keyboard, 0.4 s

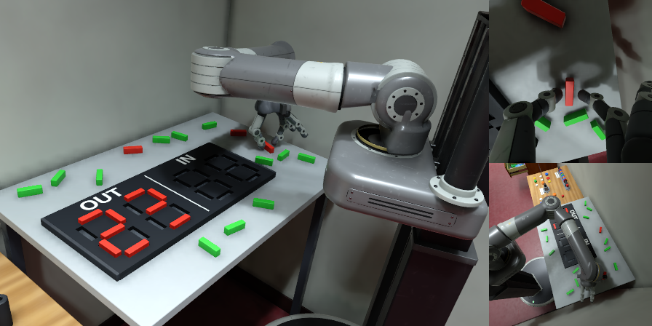R 150 606 1280, 5 100 2, 85 -5 52, 27, tips 0 -26 176, 30 121 160, 0 24 178, -30 124 157. Camera 1439, 5 48 88, 99 -11 0

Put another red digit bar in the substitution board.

> f4 w1 x15 thumb 0 5 0 middle 0 -5 0
